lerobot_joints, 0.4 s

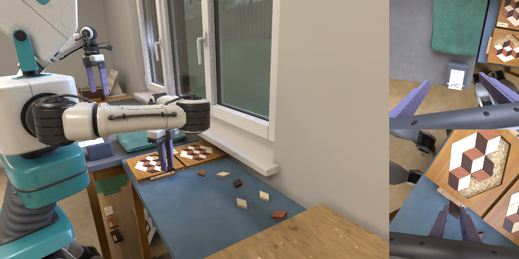R joints 85 34 -92 107 -95 87 -28, 420 -115 54, -1 -1 -100, 98 20 -1, 28. L joints 126 63 -96 99 -68 113 -140, 400 347 316, 0 0 -100, 0 -100 0, 128. Torso joints 333. Base. Camera -97 -848 505, 64 69 -33, 72 -69 -6
{"right_j1.pos": 84.9, "right_j2.pos": 33.5, "right_j3.pos": -92.2, "right_j4.pos": 107.1, "right_j5.pos": -95.3, "right_j6.pos": 86.8, "right_j7.pos": -27.5, "right_grip.pos": 22, "left_j1.pos": 126.4, "left_j2.pos": 63.0, "left_j3.pos": -95.9, "left_j4.pos": 99.5, "left_j5.pos": -68.4, "left_j6.pos": 113.2, "left_j7.pos": -139.9, "left_grip.pos": 100, "t1.pos": 333.1, "forward.pos": 0.0, "left.pos": 0.0, "turn_left.pos": 0.0}

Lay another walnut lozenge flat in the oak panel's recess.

{"right_j1.pos": 84.6, "right_j2.pos": 20.5, "right_j3.pos": -92.2, "right_j4.pos": 94.2, "right_j5.pos": -95.3, "right_j6.pos": 86.1, "right_j7.pos": -28.3, "right_grip.pos": 0, "left_j1.pos": 126.5, "left_j2.pos": 62.9, "left_j3.pos": -95.8, "left_j4.pos": 99.3, "left_j5.pos": -68.3, "left_j6.pos": 113.3, "left_j7.pos": -139.9, "left_grip.pos": 100, "t1.pos": 332.4, "forward.pos": 0.0, "left.pos": 0.0, "turn_left.pos": 0.0}
